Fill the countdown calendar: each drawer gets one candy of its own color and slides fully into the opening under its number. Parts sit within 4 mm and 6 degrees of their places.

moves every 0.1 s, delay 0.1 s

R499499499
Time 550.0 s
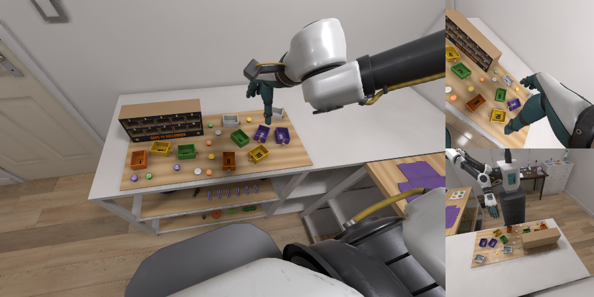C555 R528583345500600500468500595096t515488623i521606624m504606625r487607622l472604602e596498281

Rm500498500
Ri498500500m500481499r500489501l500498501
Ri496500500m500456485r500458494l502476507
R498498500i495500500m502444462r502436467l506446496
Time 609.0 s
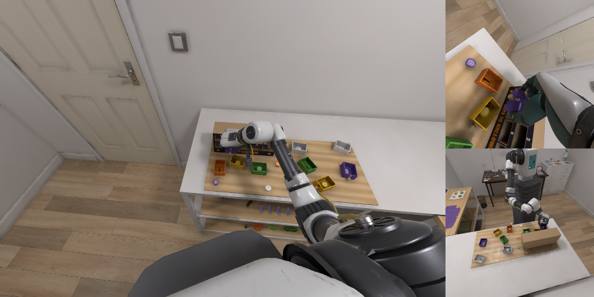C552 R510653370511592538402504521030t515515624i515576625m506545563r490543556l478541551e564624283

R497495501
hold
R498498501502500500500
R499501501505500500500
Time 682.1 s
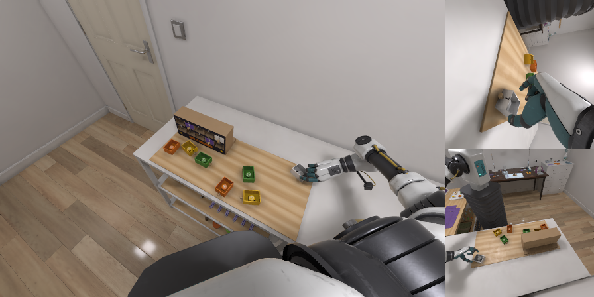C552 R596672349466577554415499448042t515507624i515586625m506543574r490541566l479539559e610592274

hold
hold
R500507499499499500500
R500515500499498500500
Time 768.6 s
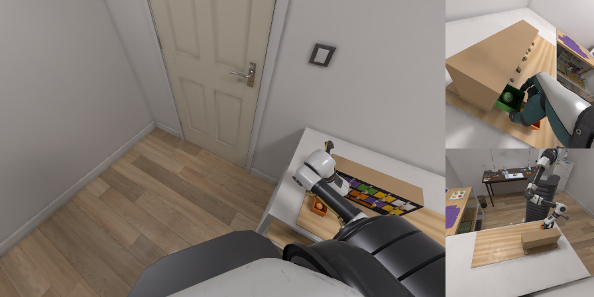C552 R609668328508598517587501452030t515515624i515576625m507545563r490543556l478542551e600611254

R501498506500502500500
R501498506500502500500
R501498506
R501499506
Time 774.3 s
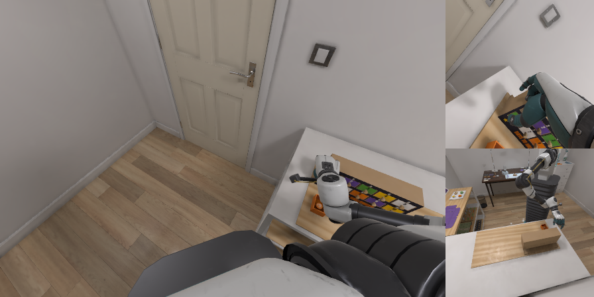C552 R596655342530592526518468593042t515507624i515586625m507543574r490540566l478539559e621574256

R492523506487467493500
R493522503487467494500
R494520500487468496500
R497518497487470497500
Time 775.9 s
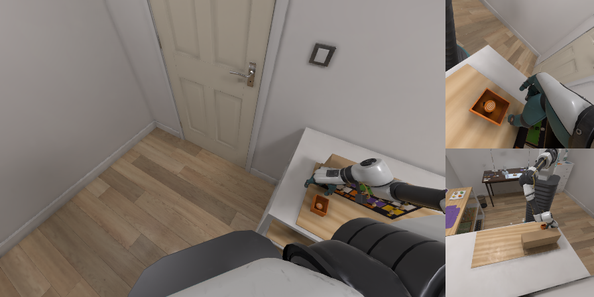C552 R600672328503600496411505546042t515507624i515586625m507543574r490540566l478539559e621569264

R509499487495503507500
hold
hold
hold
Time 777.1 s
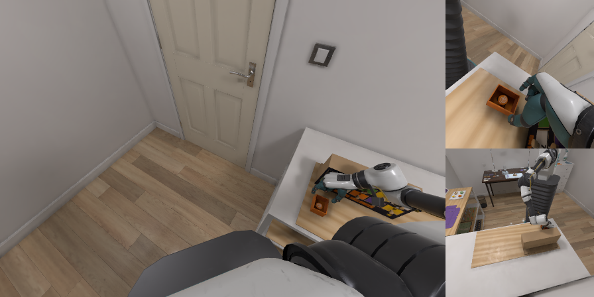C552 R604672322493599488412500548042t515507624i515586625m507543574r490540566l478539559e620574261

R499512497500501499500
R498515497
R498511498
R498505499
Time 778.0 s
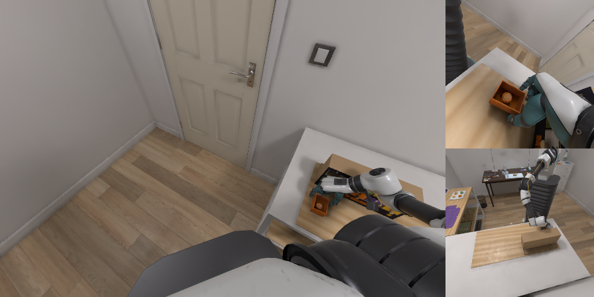C552 R604678321494599488412500548042t515507624i515586625m507543574r490540566l478539559e617584257

Rt499511500i500489500
Rt500498500i500499500
Rt501503499i501494499m500500499r500500499l501501499
Rt502509499i502488498m500500497r500500497l501501497
Rt501514498i502486498
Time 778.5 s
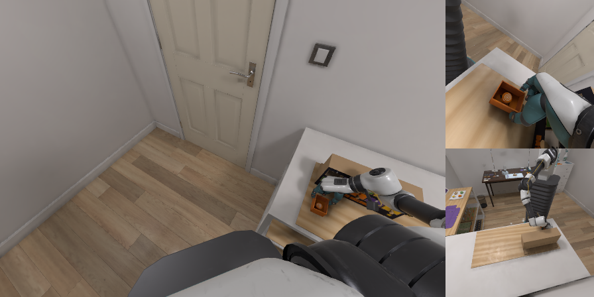C552 R604678321494599488412500548032t515513625i515578626m507544574r490540566l478539559e617584257

Ri501488498m500500497r500500497
R498494500499500500500t500516498i501486498m500500497r500500497l501500498
R498488500498500501500m500500497l501500498
R497481497496495502500m500500497r500500497l500500498
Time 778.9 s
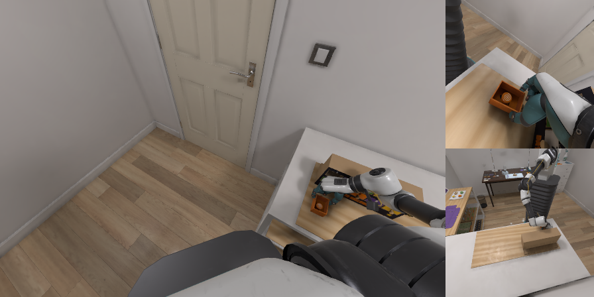C552 R604678321494599488412500548030t515515624i515576625m507544570r490540562l479540556e617584257

R494477490494486504500t501515498i501485498m500500497l500500498
R492475485493475504500m500500497r500501497l500500498
R491477482493467502500
R492480482495463501500i502485497m500500497r500501498l500501498
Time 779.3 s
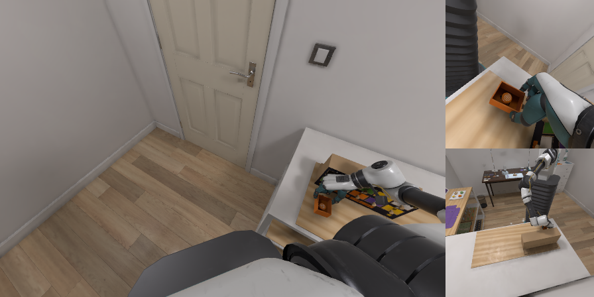C552 R603671318492598480406499533030t515515624i514576626m507544567r490540559l479540553e619578261

R493483481496461500500
R495484482497460500500
R496484484498460500500m500501499r500501499l500501499
R498485486498460500500
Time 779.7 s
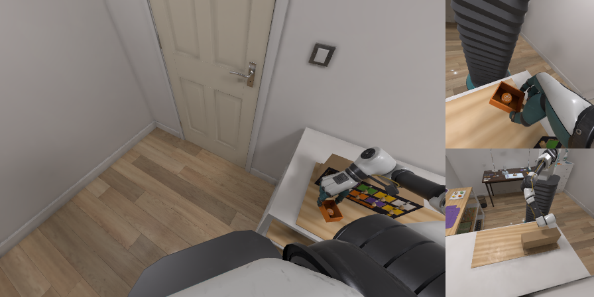C552 R601665311504597474401500484030t515515624i515576625m507544564r490541557l478541552e618578266

R499486487498460500500
R500487489498461499500r499501499
R501488491499461499500
R503489493499461499500
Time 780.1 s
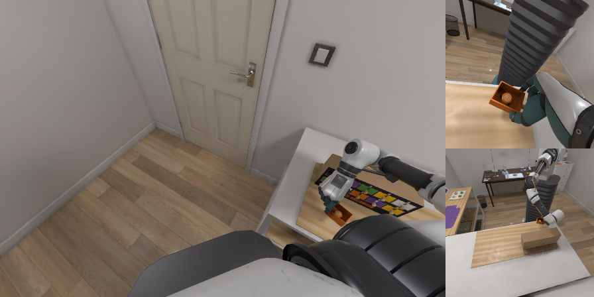C552 R602660306517596478423499437030t515515624i515576625m507545563r490542556l478542551e617579269

R503490495499461500500
R503491497499461500500
R503491500500461501500
R503492503500461501500
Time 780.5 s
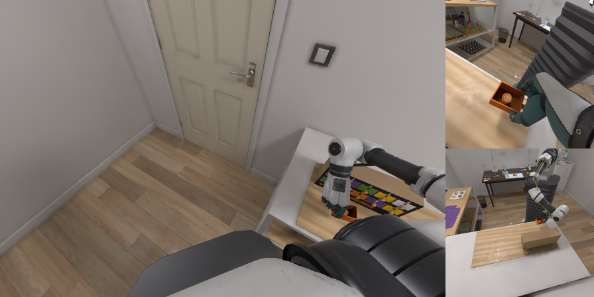C552 R604657304526596489465499406030t515515624i515576625m507545563r490543556l478542551e617578270

R503493505500461501500
R502495507500461501500
R502496510499462501500
R500497514499462501500
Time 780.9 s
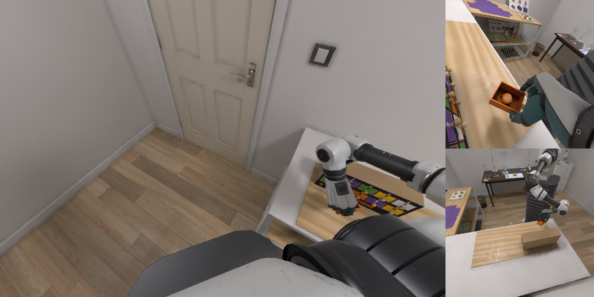C552 R605655307527596503516499401030t515515624i515576625m507545563r490543556l478542551e618574271

R499498518499462502500
R498498521499462502500
R498499524498464503500
R498500524498470503500
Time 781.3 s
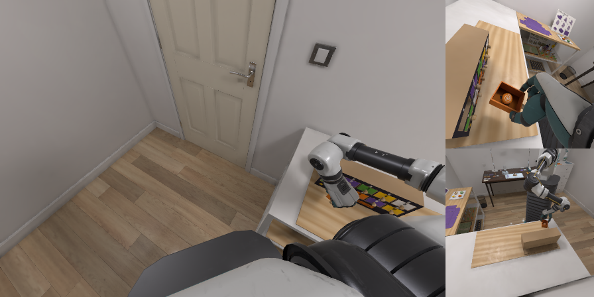C552 R605654314520597514563499422030t515515624i515576625m507545563r490543556l478542551e618572272

R499500523497476503500
R499499517497485502500
R499499509498493501500
hold
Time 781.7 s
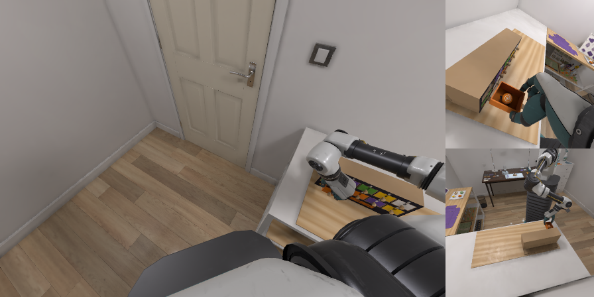C552 R605655322511598516585499447030t515515624i515576625m507545563r490543556l478542551e618572273

hold
R499498499501500500500
hold
hold
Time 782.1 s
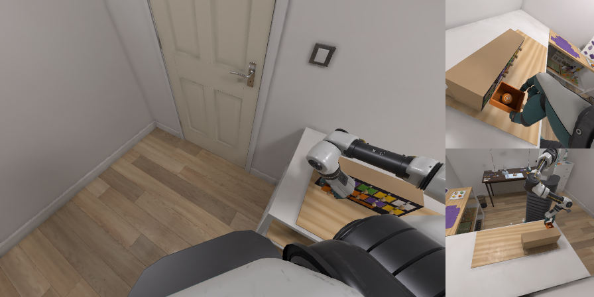C552 R605655323510598516586499448030t515515624i515576625m507545563r490543556l478542551e618572273

hold
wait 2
R498500501
hold
hold
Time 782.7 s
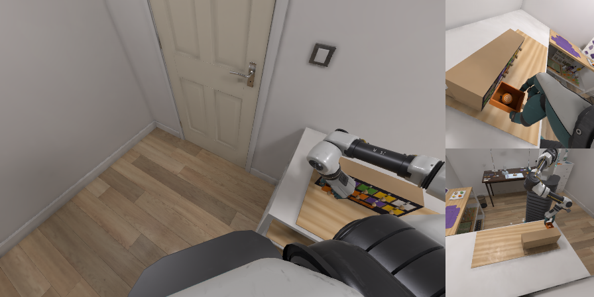C552 R605655323510598516586500448030t515515624i515576625m507545563r490543556l478542551e618572273

R499499500
hold
hold
R500498501498499501500
R503497501494497504500t503515498
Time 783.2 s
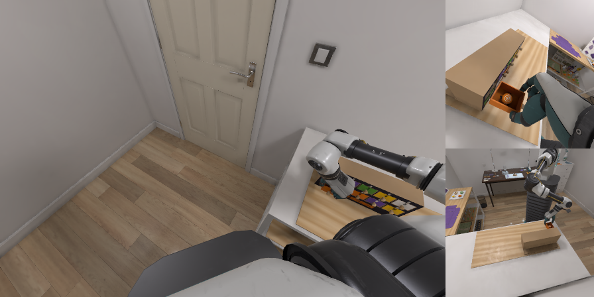C552 R605655323510598516586500448030t515515624i515576625m507545563r490543556l478542551e618573273

R505496502491495506500
R506495503491494507500
R504494503492494506500
R504493503493495506500t500516498
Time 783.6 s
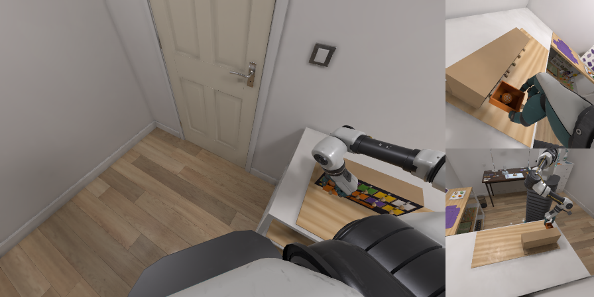C552 R607654323502600506589501454030t517514625i515575625m507545563r490543556l478542551e619568275

R503494503494496505500
R502495503
R501496502
R502495501
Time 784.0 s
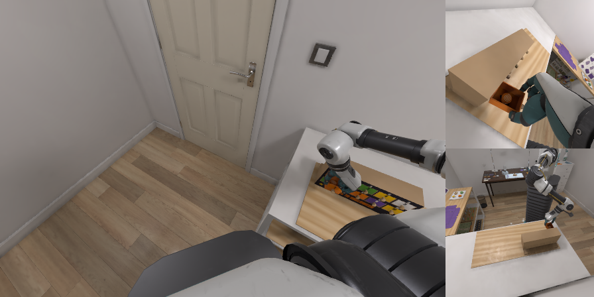C552 R608653324496600499591503458030t516515625i515575625m507545563r490543556l478542551e619562278

R502495500
R501496501
R500499501502500499500
R500502500505500497500
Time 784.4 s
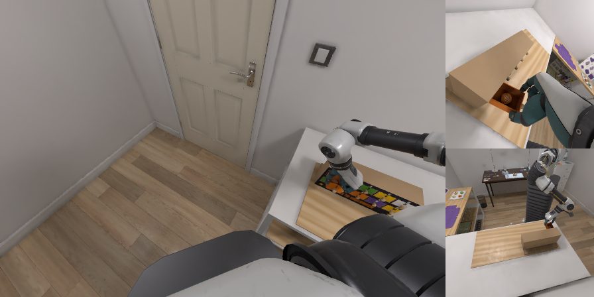C552 R609652324496600499591503458030t516515625i515575625m507545563r490543556l478542551e618556280

R499503500507500495500
R498504501508501494500t500515498
R498504501508502495500
R499504502508503495500
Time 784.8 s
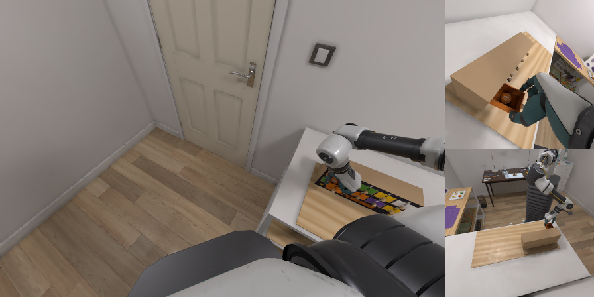C552 R609654325502600508590501457030t515514624i515575625m507545563r490543556l478542551e618558279

R500502504506504496500
R499501505504505497500
R499501506503505498500
R499501506502504499500
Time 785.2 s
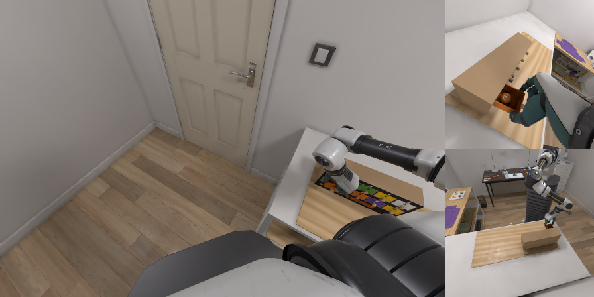C552 R610655327508599515588501453030t515515624i515575625m507545563r490543556l478542551e619567275

R500500506501503499500
R501498506
R501498506500502500500
R501498506
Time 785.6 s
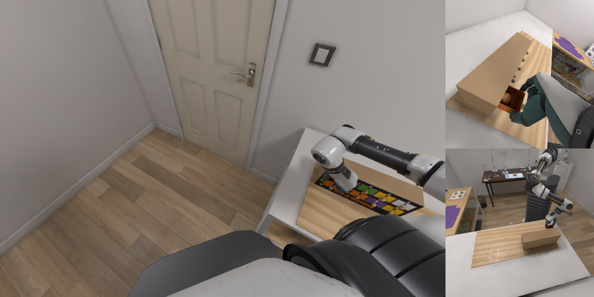C552 R610655329509598516586500450030t515515624i515575625m507545563r490543556l478542551e618573273

R502499506
R502499506
R502498506500501500500
R502498505
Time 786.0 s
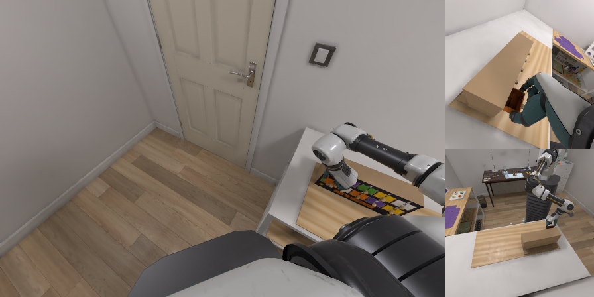C552 R611655331509598516586501448030t515515624i515575625m507545563r490543556l478542551e617576273

R501498504
R500499502
hold
hold
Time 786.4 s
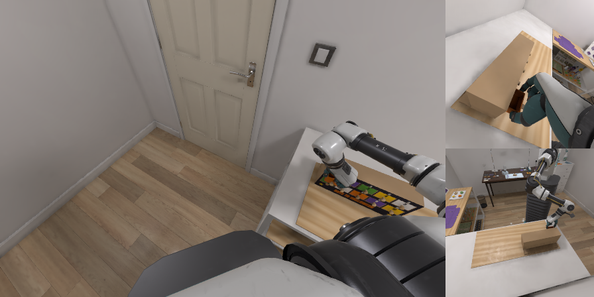C552 R612655333509598516585501448030t515515624i515575625m507545563r490543556l478542551e616577273

Rt502514498i502487498
Rt501507499i501494499
Rt500499500i499500500
Rt499498500i499502500
Rt500496500i500504500
Rt500493500i501509500m500499503r500499502l500499502
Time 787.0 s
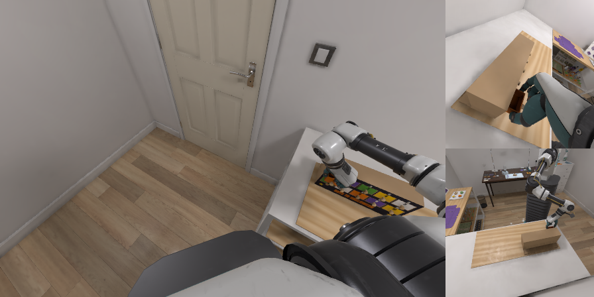C552 R612655333509598516585501448033t515513624i514577625m507545563r490543556l478542551e616578273

Rm500500506r500499504l500499503
Rt500498500i500505500m500500506r501497505l501497504
Ri500501500m500500506r500499506l501499505
R496499496m499499505r500500504
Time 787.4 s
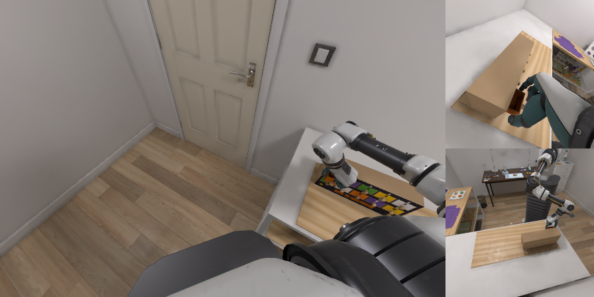C552 R612655333509598516585501448043t515507624i515586626m507544568r490541559l478540554e616577273

R493499490m499499504r500500504l501500503
R492501482r500500502l500500502
R495504476r500500502l500500502
R502506475
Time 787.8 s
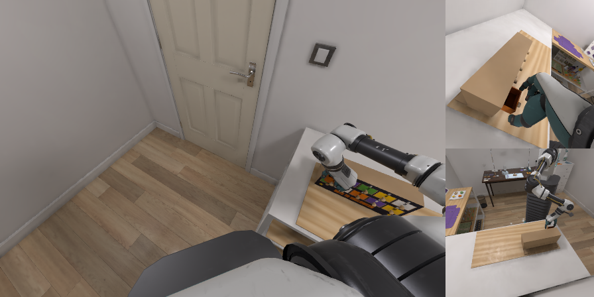C552 R610656329509598516585501448041t515508624i515586626m506543573r490540564l479539558e617575273

R511506479r500500501
R515504488
R515501498
R512499508
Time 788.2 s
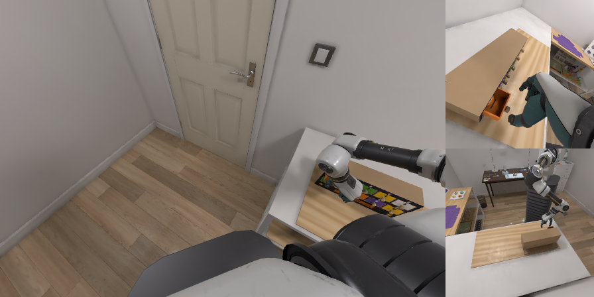C552 R614658322509598516585501448041t515508624i515586626m506543574r490540566l478539559e619561277

R512498516
R510498517
R509498515
R505498509
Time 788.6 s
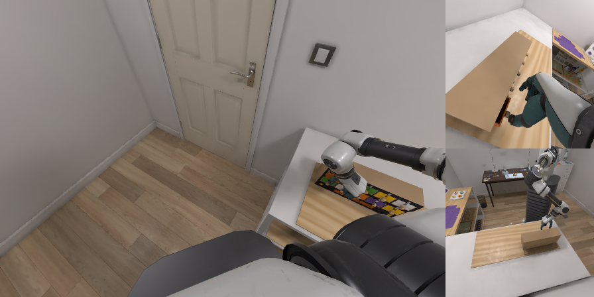C552 R619659326509598516585501448041t515508624i515586626m506543574r490540566l478539559e619564276

R501499504
R499499501500500499500
Rt501501500
hold
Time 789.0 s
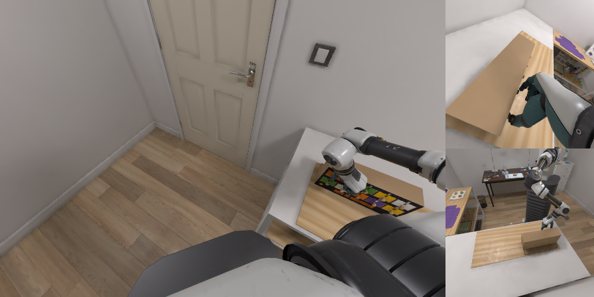C552 R620659329509598516585501448041t514508624i515586626m506543574r490540566l478539559e619568274

R498498499t502492500i500508500
R495497494t502489500i500509500
R489496489500501501500t502488500
R476498488502502506500t500496500
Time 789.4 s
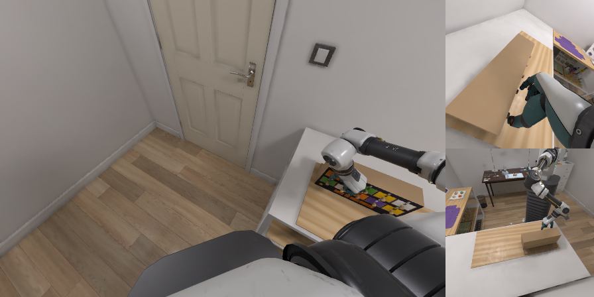C552 R619658328509598516585500448050t515502625i515592626m506543574r490540566l478539559e619567275

R462502490504504512500t499501500
R450507496506506518500
R443510501506508522500
R440511505507509524500
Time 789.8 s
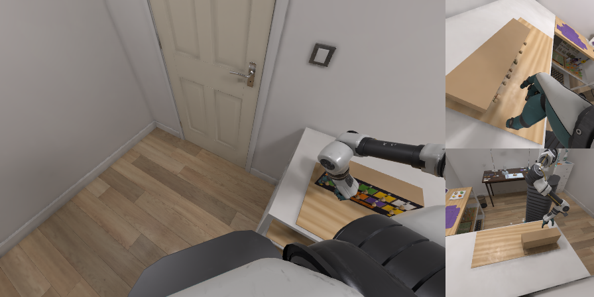C552 R607660324497598520582514444055t515499625i515594626m506543574r490540566l478539559e619560278

R440511507507509524500
R444510507506509523500
R448508507505508521500
R459505506504506517500
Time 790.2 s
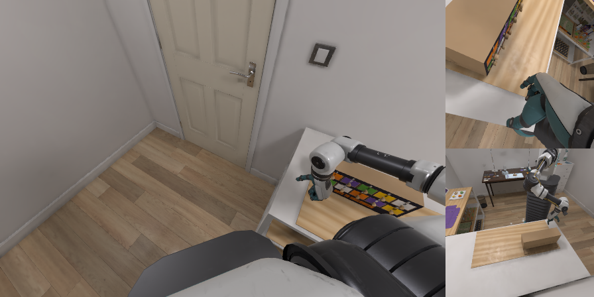C552 R583664327470591530566542438054t515499625i515594626m506543574r490540566l478539559e618574271

R469503504503504512500
R483502502502502507500
R493500501
hold
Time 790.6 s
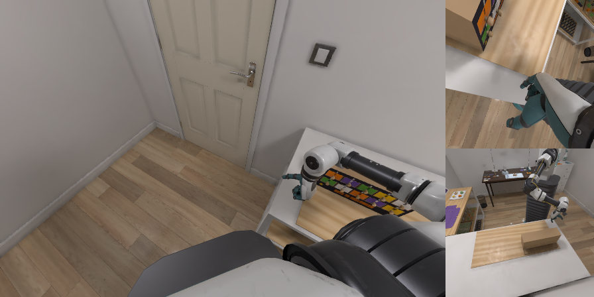C552 R571666329457583536553555436054t515499625i515594626m506543574r490540566l478539559e616583268

hold
R501499500500500499500i500499500
R510501497499499496500t500504500i500496500
R522503494497497491500i500496500
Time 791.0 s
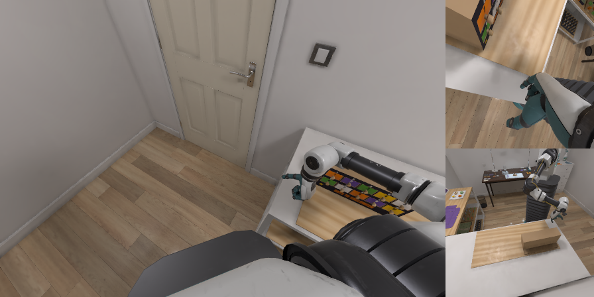C552 R571666329457583537553556436054t515499625i515594626m506543574r490540566l478539559e616582268

R537505491496494486500t500504500i500496500
R548506489495493482500t500504500i500496500
R556506487494492480500t500504500i500496500
R560505485493492479500t500504500i500496500
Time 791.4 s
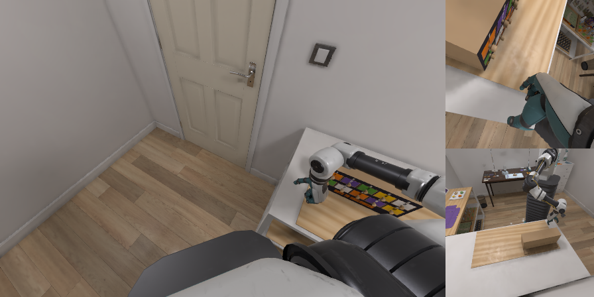C552 R587669325471591529567541438046t515505625i515588626m506543574r490540566l478539559e618577269

R563504485492492479500t500502500i500498500
R563503486492492480500t500507500i500493500m501500499r500500499l501500499
R561501489493493482500t500501500i500498500m500500501r500500501l501500500
R556500492494493484500t500507500i500493500m500500499r500500499l501500499
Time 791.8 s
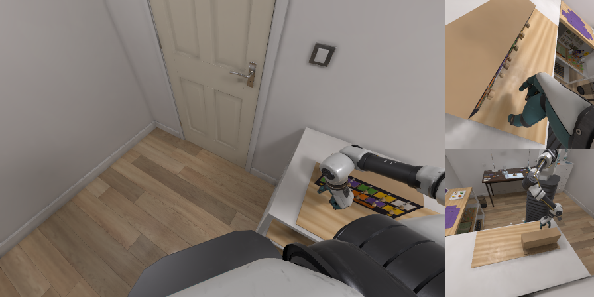C552 R612671319494598518581516443038t515510625i515583626m506543573r490540565l479539559e619571270

R545498497495495488500t500498500i500503500m500500501r500500501l500500501
R533498500496497492500
R518498502
hold
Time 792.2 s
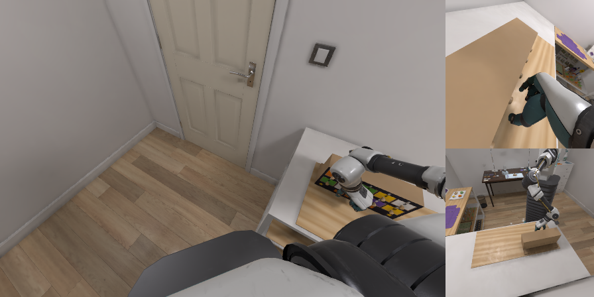C552 R629671318507599512585500448039t515509625i515584626m506543574r490540566l479539560e619569271

R499498500500500499500
hold
R499498500
hold
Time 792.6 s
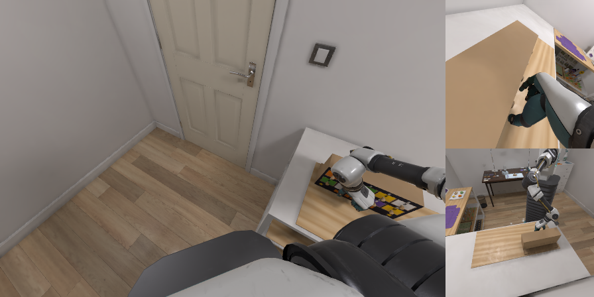C552 R630671318508599512585500448040t515509625i515585626m506543574r490540566l479539560e619570270

R500498501
R502498502
R503498503
R504498504
R504498504
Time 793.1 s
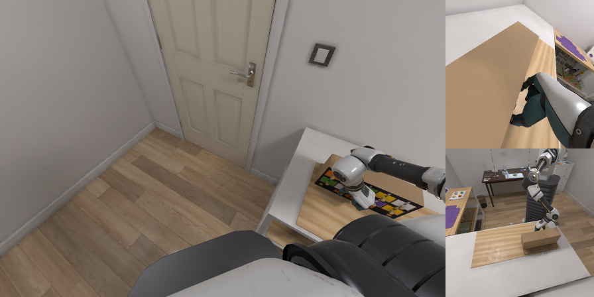C552 R631671319508599512585499448040t515509625i515585626m506543574r490540566l479539560e619571270

R504498504
R503498503
hold
R500498501
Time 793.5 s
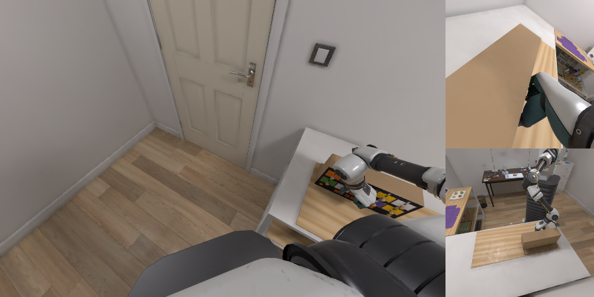C552 R632671321508599512585500448040t515509625i515585626m506543574r490540566l479539560e619572270

hold
hold
R496497495t501497500i500503500
R491496490501500500500t501489500i500509500
R478495488501502503500i500509500
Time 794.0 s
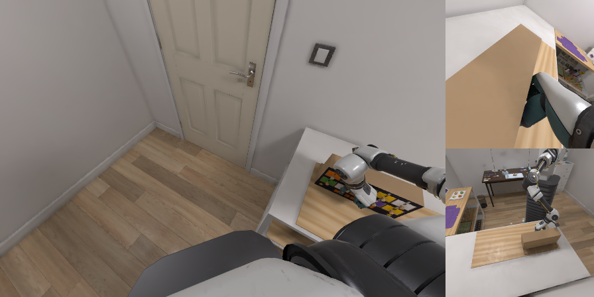C552 R632671320508599512585500448041t515508625i515585626m506543574r490540566l479539560e619571270

R464494490502505507500t500494500
R450494495504508512500
R442495501505510515500
R438495505505511518500
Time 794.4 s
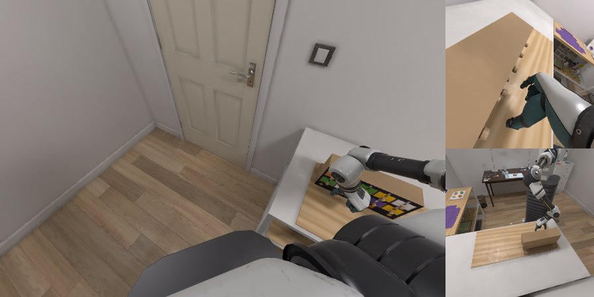C552 R620670317501599515582508444055t515499625i515594626m506543574r490540566l479539560e619564274

R438494507505511519500
R439493507505511520500
R438492508505511520500
R439491508505511520500
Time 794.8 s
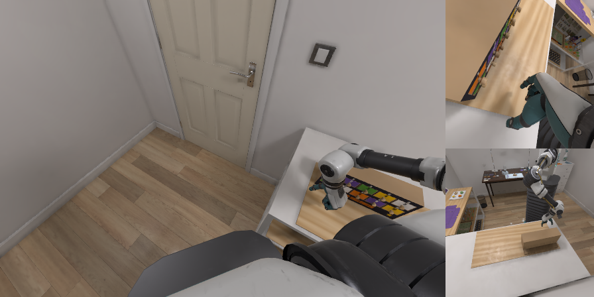C552 R597668319480595523569530434055t515499625i515594626m506543574r490540566l479539560e619565274

R440490508505511521500
R444490507504510520500
R449490506503509519500
R459491505502508515500
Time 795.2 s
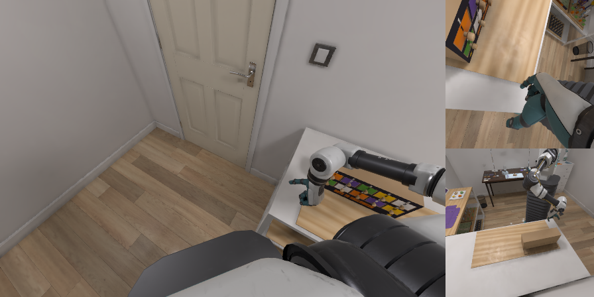C552 R574664322460586533548550428055t515499625i515594626m506543574r490540566l479539560e619572271

R470492503502506511500
R483495502501503506500
hold
R497499500500500501500
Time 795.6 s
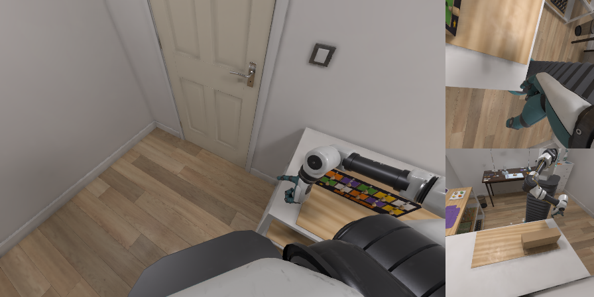C552 R561661324450578538533558426055t515499625i515594626m506543574r490540566l479539560e618577268

R499499500
hold
hold
hold
